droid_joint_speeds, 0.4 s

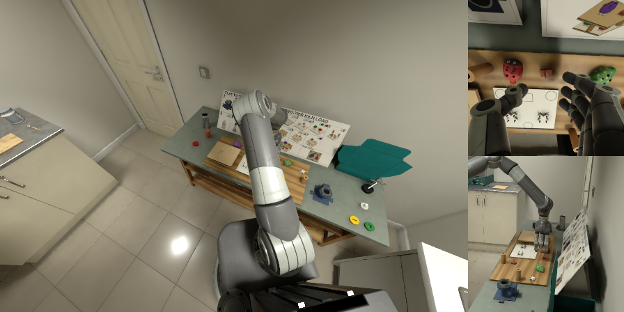R joints -8 59 -40 89 30 58 61, 636 -197 94, -1 0 -100, -58 -81 0, 64, tips 0 -47 176, 30 39 178, 0 40 178, -30 39 178. Torso joints 845. Base. Camera 14 144 907, 60 -10 -80, -17 -99 0

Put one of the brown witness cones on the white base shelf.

[0.09, 0.01, 0.08, -0.11, -0.11, 0.02, -0.28, 0.61, 0.000, 0.003, 0.000, 0.000, -0.003, 0.000, 0.000, 0.000, 0.000, 0.000, 0.000, 0.000, 0.000, 0.000, 0.000, 0.000]
